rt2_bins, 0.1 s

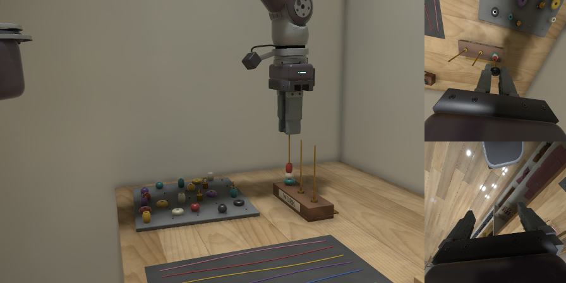R 326 -126 221, 0 0 -100, 0 100 0, 94. L 345 614 147, -1 -1 -100, -70 71 0, 21. Base. Camera 590 -124 291, -49 85 -21, 87 49 -4

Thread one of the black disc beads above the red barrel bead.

0 128 128 128 128 128 128 0 128 128 126 128 128 128 254 128 128 128
